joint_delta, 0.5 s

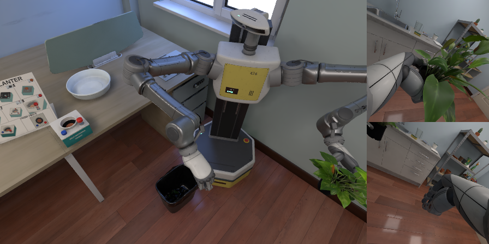R joints 96 65 -89 108 88 -35 28, 704 -118 958, 7 16 -98, 73 67 16, 0, tips 17 43 133, 25 54 135, 7 54 134, -11 45 65. L joints 100 94 -98 133 -152 61 -10, 619 336 981, 78 -45 -43, -50 -87 0, 71, tips 12 -8 134, 25 -100 137, 8 -92 135, -11 -47 60. Torso joints 557. Base. Camera 1051 -141 1681, -65 -12 -75, -19 98 1

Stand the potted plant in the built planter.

R499501500502498501501501t500501499i500499500m500500500r500500500 L501500500501501501500485t494484499i500500500m500514498r500500500 B501496444
